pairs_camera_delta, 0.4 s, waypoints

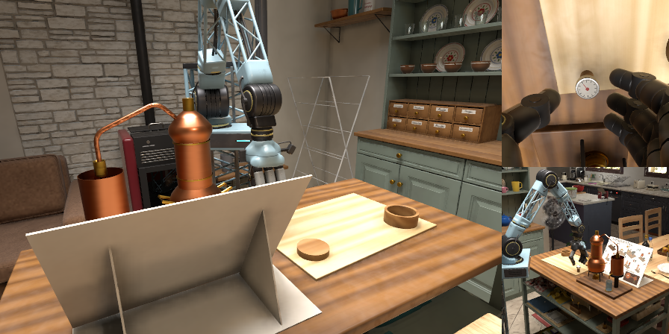R 35 93 875, 3 96 28, 36 25 -90, 54, tips 0 -41 176, 30 35 178, 0 36 178, -30 35 178. Camera 436, -3 -96 -28

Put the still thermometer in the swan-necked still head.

position x=+0 y=+3 z=+1 rotation rx=-0.2 ry=+0.0 rz=-0.1 grip=-4 thumb thumb_x=+0 thumb_y=+3 thumb_z=+0 index index_x=+0 index_y=-1 index_z=-1 middle middle_x=+0 middle_y=-2 middle_z=+0 ring ring_x=+0 ring_y=-1 ring_z=-1
